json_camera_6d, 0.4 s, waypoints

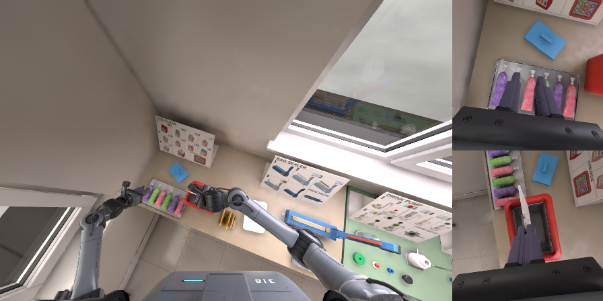R -128 223 742, -43 18 89, 34 -88 34, 2. L -469 226 871, 18 -15 97, 94 32 -12, 26. Base. Head 0 69. Camera 1103, 0 -36 -93
{"right": {"position": [-0.128, 0.223, 0.742], "rotation": [-0.837, -0.449, -0.314, 0.342, -0.876, 0.340], "gripper": 0.002}, "left": {"position": [-0.469, 0.226, 0.871], "rotation": [0.287, -0.936, -0.203, 0.941, 0.315, -0.124], "gripper": 0.026}, "base": [0.000, 0.000, 0.000], "head": [0.001, 1.199]}

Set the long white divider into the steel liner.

{"right": {"position": [-0.128, 0.259, 0.836], "rotation": [-0.837, -0.448, -0.314, 0.342, -0.876, 0.340], "gripper": 0.000}, "left": {"position": [-0.469, 0.226, 0.871], "rotation": [0.287, -0.936, -0.203, 0.941, 0.315, -0.124], "gripper": 0.026}, "base": [0.000, 0.000, 0.000], "head": [0.002, 1.199]}
